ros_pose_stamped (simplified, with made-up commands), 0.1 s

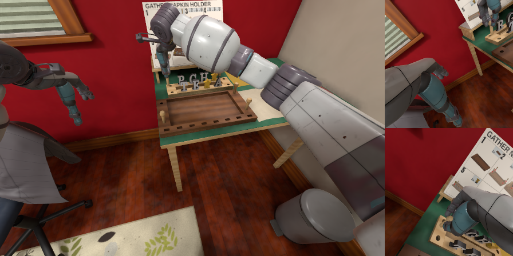R 947 -41 126, 0 0 -100, 100 1 0, 15, tips 21 38 153, 30 73 155, 5 74 155. L 730 279 135, 0 0 -100, -100 0 0, 119, tips 22 14 152, 30 -130 154, 6 -130 154. Base. Camera 256 -18 460, 65 -15 -75, -23 -97 0
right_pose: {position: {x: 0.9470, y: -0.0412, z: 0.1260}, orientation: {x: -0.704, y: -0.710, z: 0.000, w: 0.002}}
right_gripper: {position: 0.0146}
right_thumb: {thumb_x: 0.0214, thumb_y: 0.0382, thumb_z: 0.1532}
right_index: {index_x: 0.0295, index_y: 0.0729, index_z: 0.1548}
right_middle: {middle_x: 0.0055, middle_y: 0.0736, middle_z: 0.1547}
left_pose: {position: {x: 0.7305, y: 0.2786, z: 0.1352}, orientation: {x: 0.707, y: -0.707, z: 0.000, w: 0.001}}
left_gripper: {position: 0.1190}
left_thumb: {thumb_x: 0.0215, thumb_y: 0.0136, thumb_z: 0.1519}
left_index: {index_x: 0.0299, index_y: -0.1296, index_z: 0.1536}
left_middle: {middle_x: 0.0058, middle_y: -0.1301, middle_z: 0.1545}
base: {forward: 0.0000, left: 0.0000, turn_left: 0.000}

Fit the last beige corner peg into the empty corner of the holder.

right_pose: {position: {x: 0.9126, y: -0.0271, z: 0.1256}, orientation: {x: -0.704, y: -0.710, z: 0.003, w: 0.004}}
right_gripper: {position: 0.0002}
right_thumb: {thumb_x: 0.0214, thumb_y: 0.0477, thumb_z: 0.1512}
right_index: {index_x: 0.0299, index_y: 0.0673, index_z: 0.1526}
right_middle: {middle_x: 0.0059, middle_y: 0.0705, middle_z: 0.1535}
base: {forward: 0.0001, left: 0.0000, turn_left: 0.000}
